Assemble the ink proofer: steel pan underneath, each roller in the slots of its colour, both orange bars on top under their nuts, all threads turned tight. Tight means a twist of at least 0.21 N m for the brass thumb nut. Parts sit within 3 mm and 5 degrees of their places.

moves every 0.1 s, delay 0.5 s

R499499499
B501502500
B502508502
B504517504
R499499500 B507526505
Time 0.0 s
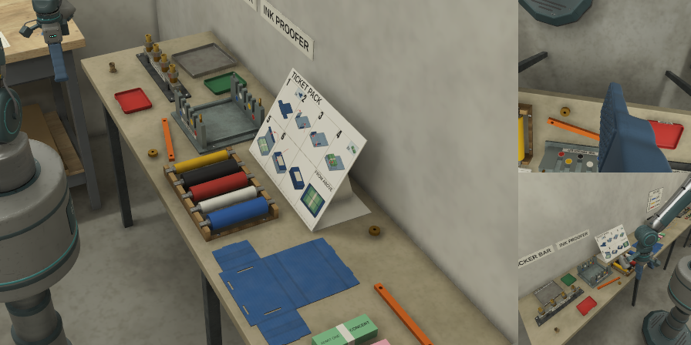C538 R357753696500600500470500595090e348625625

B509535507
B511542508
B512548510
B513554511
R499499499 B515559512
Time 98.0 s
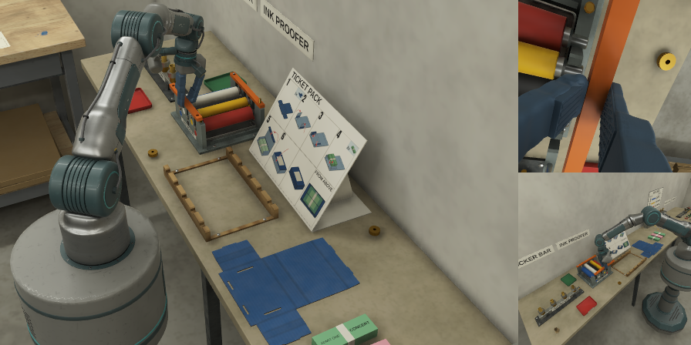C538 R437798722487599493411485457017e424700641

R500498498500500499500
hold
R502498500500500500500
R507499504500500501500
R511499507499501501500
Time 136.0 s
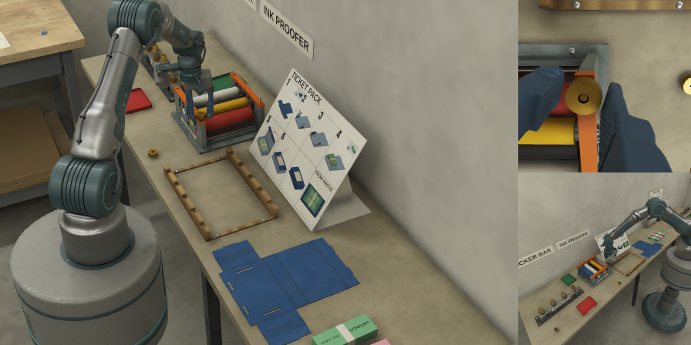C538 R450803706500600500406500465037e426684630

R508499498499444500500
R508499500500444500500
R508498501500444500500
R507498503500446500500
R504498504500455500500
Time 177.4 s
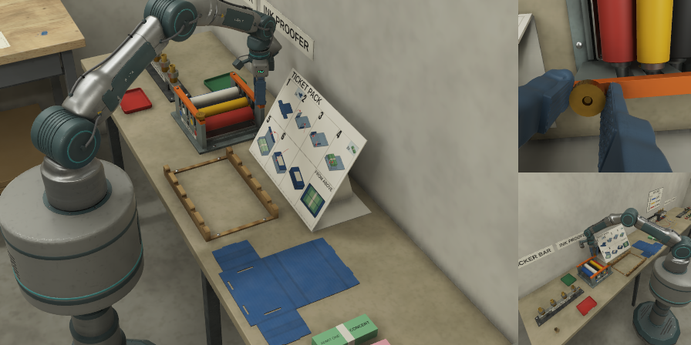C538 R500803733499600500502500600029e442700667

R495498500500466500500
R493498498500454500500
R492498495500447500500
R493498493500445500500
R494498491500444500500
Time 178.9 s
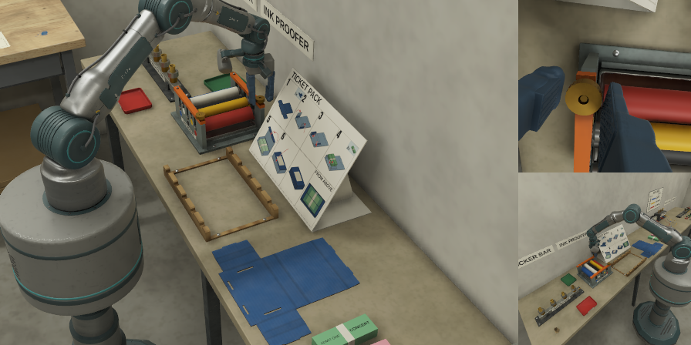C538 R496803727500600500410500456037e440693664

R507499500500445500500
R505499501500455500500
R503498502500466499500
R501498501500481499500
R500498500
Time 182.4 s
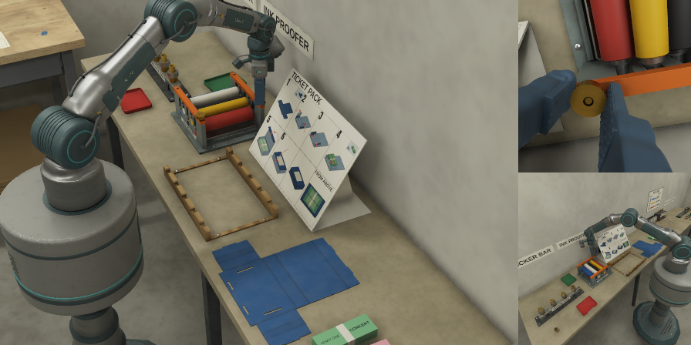C538 R500803733500600500504500600027e442700667

hold
R498497501500490500510
R497497502500479500500
R494497501500466500500
R493499496500455500500
R493499494500448500500
R493498492500444500500
R494498491500443500500
R496498490500443500500
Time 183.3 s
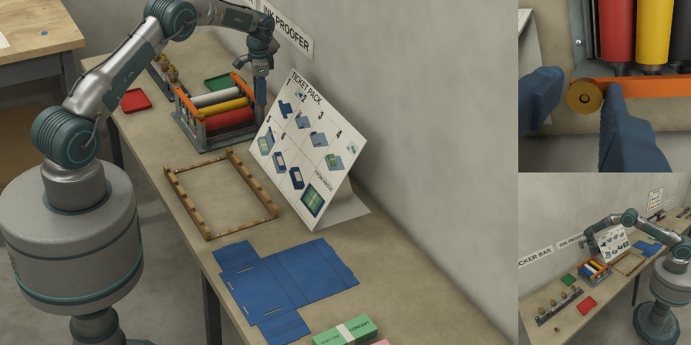C538 R499803734500600500475500597037e441699668

R498499490500443501500
R499499490500444501500
R501499490500444500500
R503498490500443500500
R505498491499443500500
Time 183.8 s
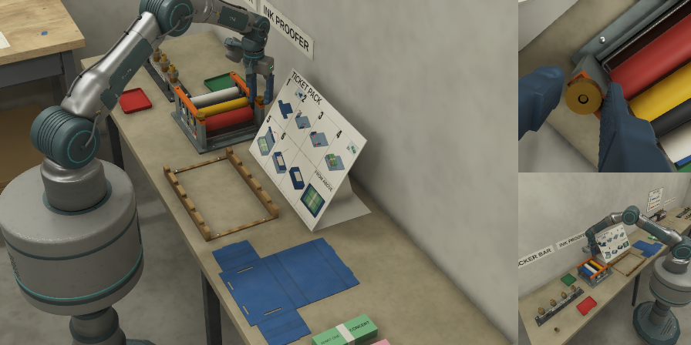C538 R496803730501600500404501528037e439695666

R506498493499443500500
R507499495500443500500
R508498496500443500500
R508498497500444500500
R507498500500446500500
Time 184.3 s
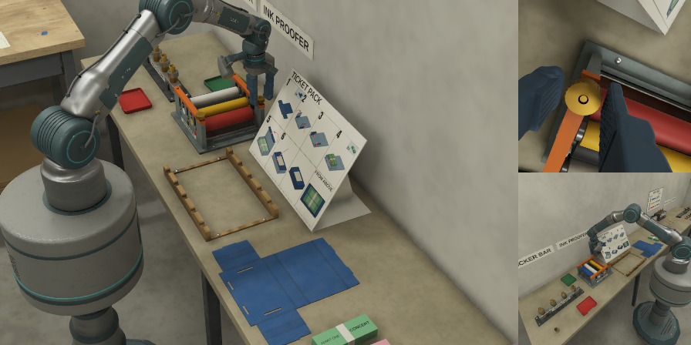C538 R497803726500600500436500423037e440693664

R505499501500454500500
R503499502500466500500
R501499501500482500500
R500498500
hold
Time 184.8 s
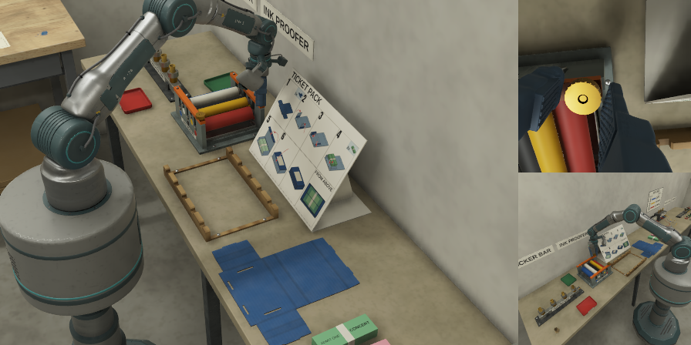C538 R501803725500600500525500403037e442695663

hold
R498499498500509499483
R496499498500520499500
R494498498501534500500
R493498498501546500500
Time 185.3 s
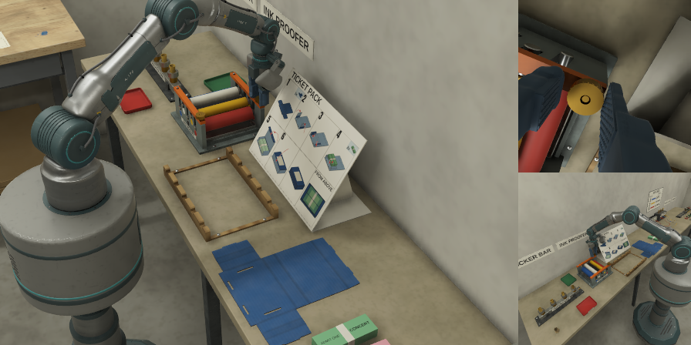C538 R502803726500600500554500416037e443696664

R493498498500553500500
R492498499500555500500
R493498500500556500500
R493498502501557500500
R494498503501557500500
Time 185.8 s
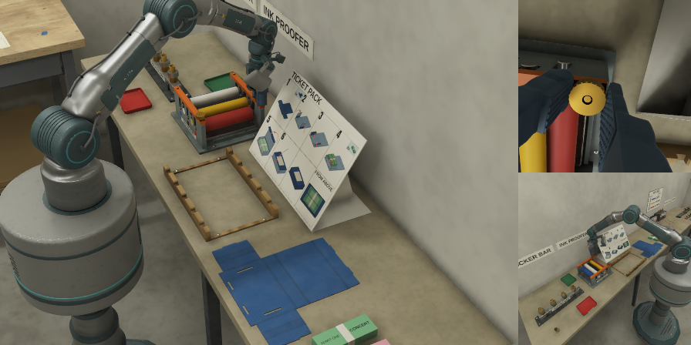C538 R500803726500600500509500400029e442694664

R495498503501557500500
R497498504501557500500
R498498504501557500500
R499498504501557500500
R500498504501557499500
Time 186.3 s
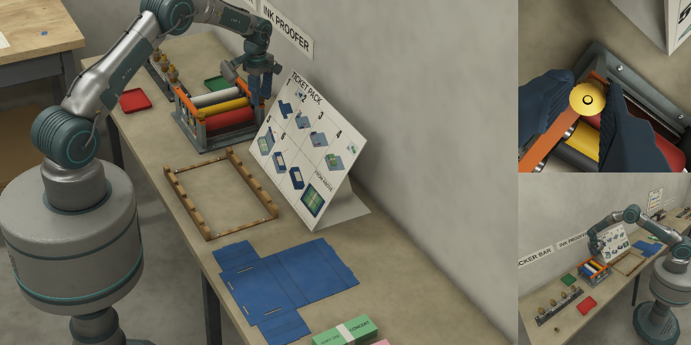C538 R497803727500600499418500442029e440694664

R502498504500557499500
R503498503500557499500
R504498502500557499500
R504498501500555499500
R504498499500546499500
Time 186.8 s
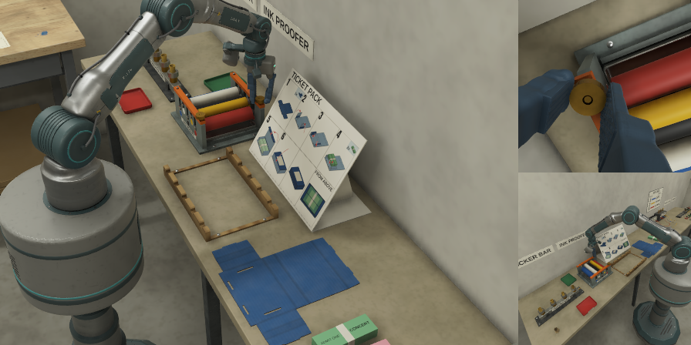C538 R497803731500600500415500552029e440696666

R502498498500534499500
R500498498500519500500
R499498498
hold
hold
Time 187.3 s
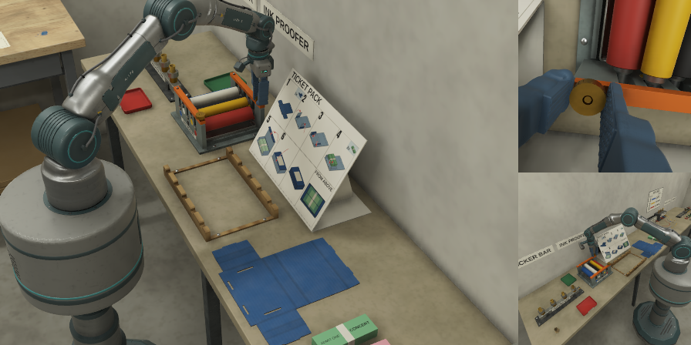C538 R500803733500600500487500599029e441699667

R497498500500490500510
R496498501500479500508
R494498500500466500500
R492498498500454500500
R492499495500447500500
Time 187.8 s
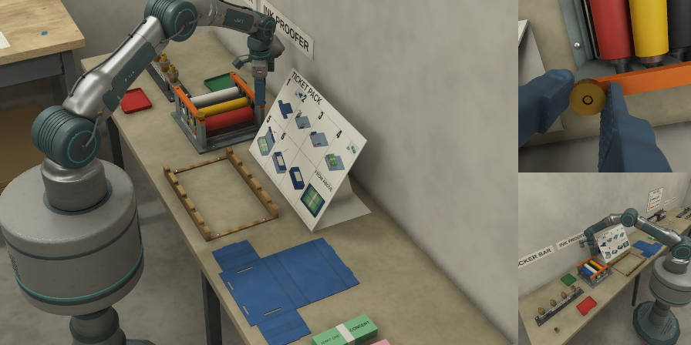C538 R500803733500600500502500600029e442699667

R493498493500444500500
R495498491500443500500
R496498490499444501500
R498498490499444501500
R499499490500443500500
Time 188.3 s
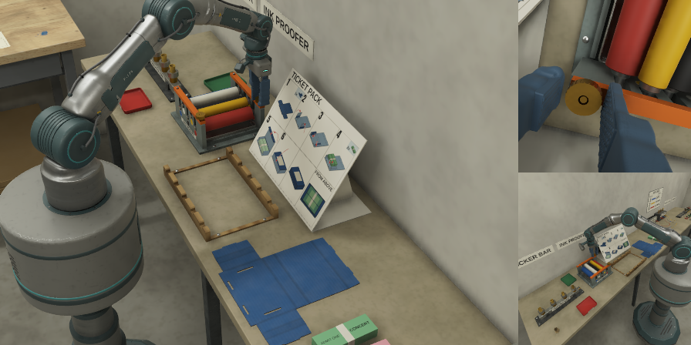C538 R497803733500600500440500580037e440697667

R501499490500443500500
R503498490500443500500
R505498492500443500500
R506498493500443500500
R507499494500443500500
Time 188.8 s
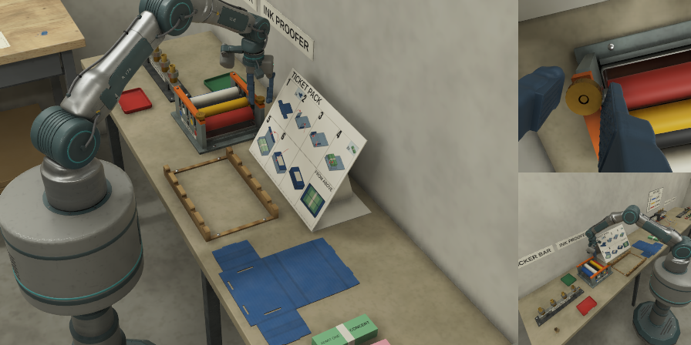C538 R496803729500600500401500487037e439694665

R508499495499444500500
R508498498499444500500
R507498500500445500500
R505499501500454500500
R503499502500466500500
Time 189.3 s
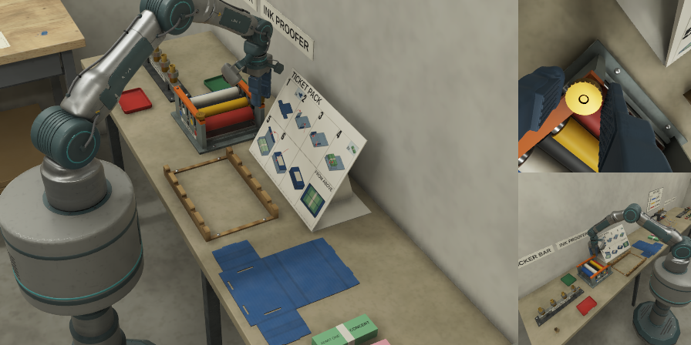C538 R499803725500600501464501407037e441693663

R501498501500482500500
hold
hold
hold
hold
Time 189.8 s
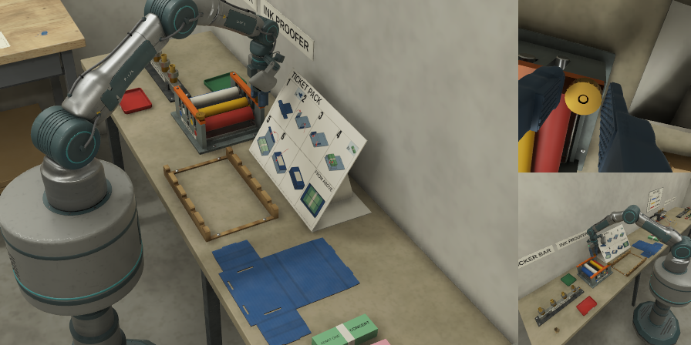C538 R502803726500600500550500413037e443696664

R498499499500509500484
R495499499500520500500
R494499498500534500500
R493498496500546500500
R492498497500553499500
R492498498500556500493
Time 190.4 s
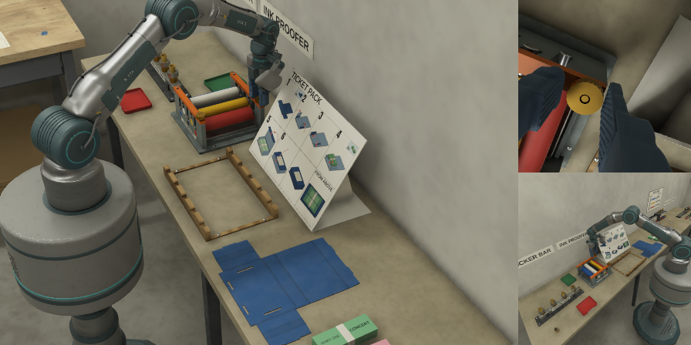C538 R502803726500600500550500413034e443696664

R492498500501557500504
R493498501501557500500
R493498502501557500500
R494498503501557500500
R496498504501557500500
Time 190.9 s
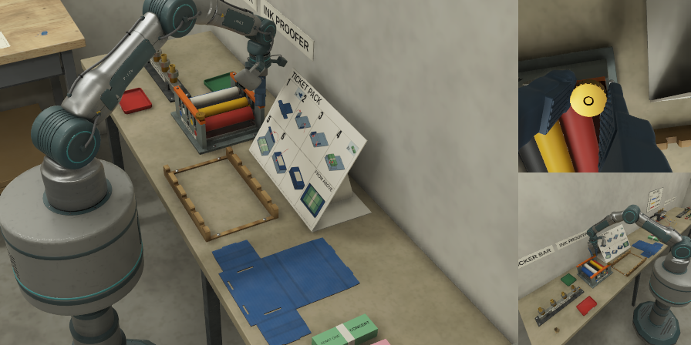C538 R500803726501600500479500402027e441694664

R497498504501557500500
R498498504501557500500
R500498504500557500500
R501498504500557500500
R502498503500557499500
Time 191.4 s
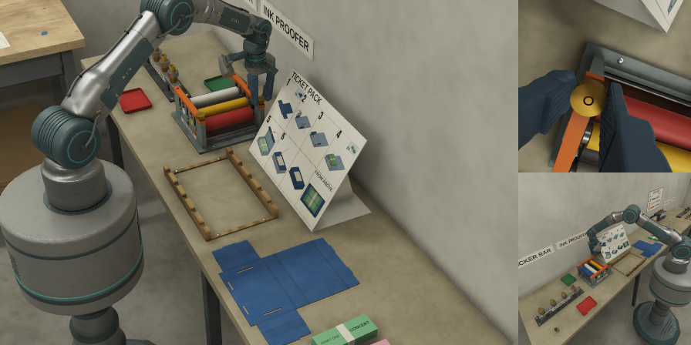C538 R497803728500600500404500471027e440694665

R503498502500557499500
R504498501500554499500
R503498500500538499500
R501498499500520499500
R500498499500512500500
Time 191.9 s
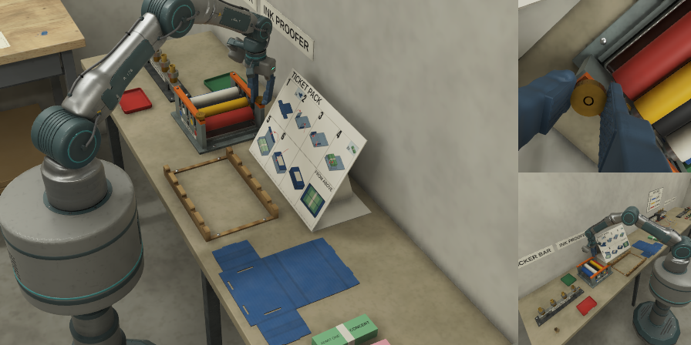C538 R498803732500600500428500569027e441697667

R500498499500510500500
R500498499500510500500
R500498499500510500500
hold
R499498498500502500500
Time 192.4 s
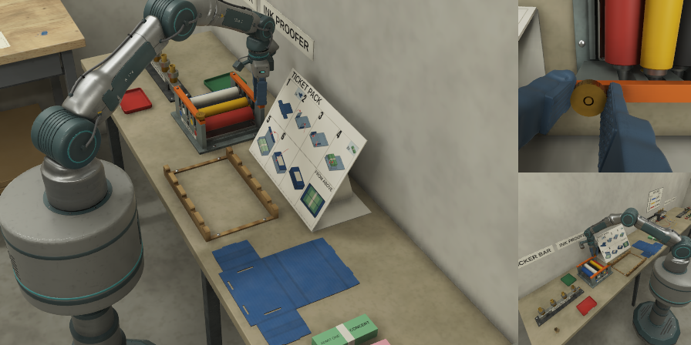C538 R500803733500600500489500599027e441699667

hold
hold
R497498500500491500510
R496498502500481500500
R494498501500469500500
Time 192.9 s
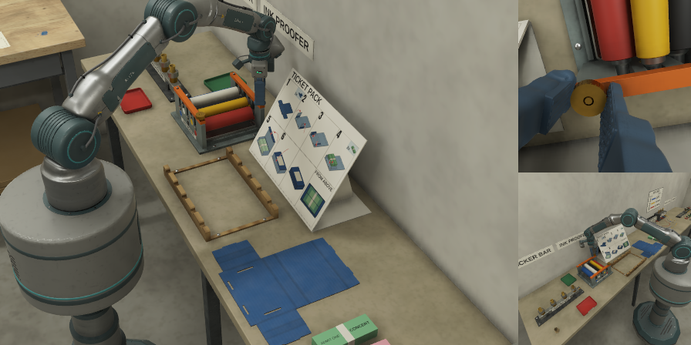C538 R500803733500600500504500600027e442700667

R493498500500459500500
R493499495500452500500
R494498493500448500500
R494498491500447500500
R496498492500449501500
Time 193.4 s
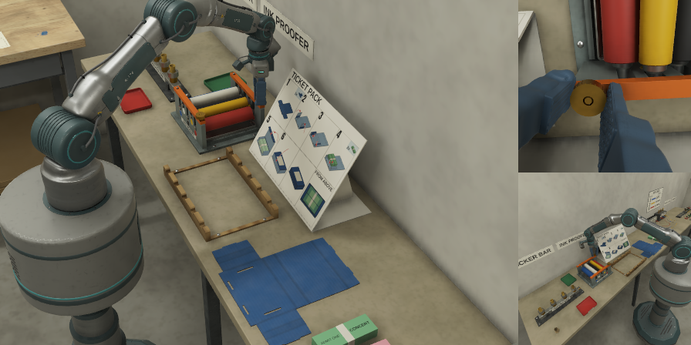C538 R498803733500600500470500595037e441699668

R498498492500459501500
R500498494500470500500
R500498496500483500500
hold
hold
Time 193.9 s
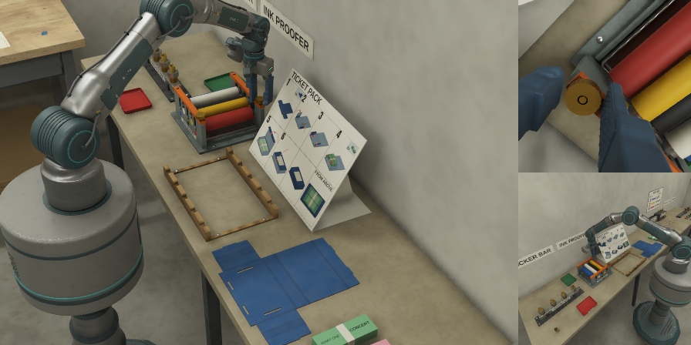C538 R496803731500600500408500539037e440696666

hold
R500499500500510500483
R501499501500520500500
R501499502500526500500
R501498502500528500500
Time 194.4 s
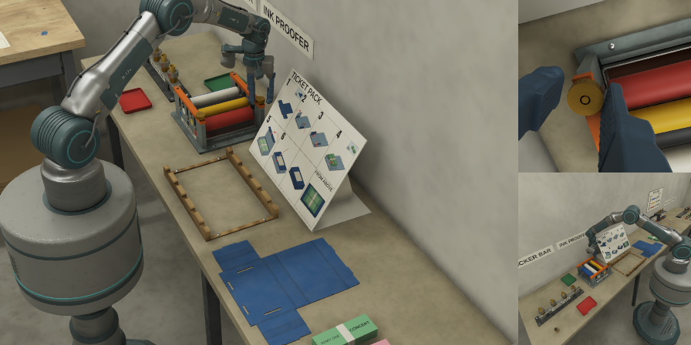C538 R496803730500600500401500511037e440695666

R501498501500526500500
R501498501500521499500
R501498500500518499500
R501498500500518499500
R501498500500518499500
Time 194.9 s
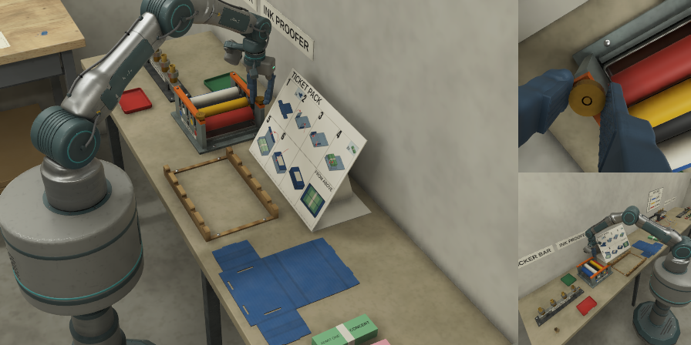C538 R497803731499600500411500545029e440696666

R501498500500518499500
R501498500500518499500
R501498500500518500500
R501498499500514500500
R500498499500509499500
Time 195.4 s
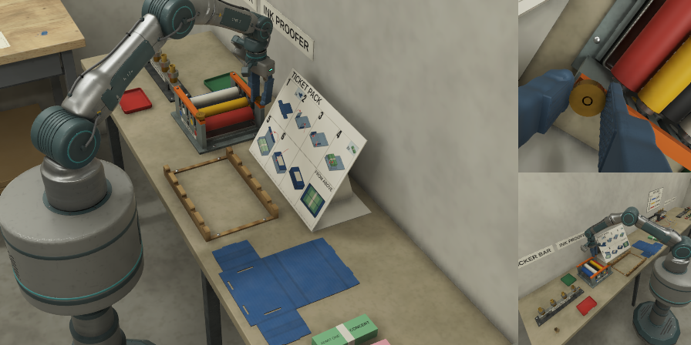C538 R498803732500600500433500574029e441698667

R500498499500506499500
R500498499500505500500
R500498499500505500500
R500498499500506500500
R500498499500510500500
